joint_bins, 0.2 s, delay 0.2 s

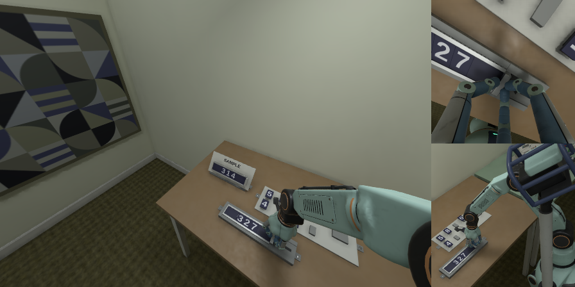R joints -28 25 109 -6 36 118, 385 229 35, 0 3 -100, 9 -100 -3, 8, tips 0 -15 146, 6 8 144, -8 8 144. Torso joints 191. Base. Camera 46 264 676, 64 50 -59, 61 -79 0

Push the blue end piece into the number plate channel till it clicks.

128 128 128 128 128 128 0 128 130 128 128 128 128 128 128 128 128 128 128 128
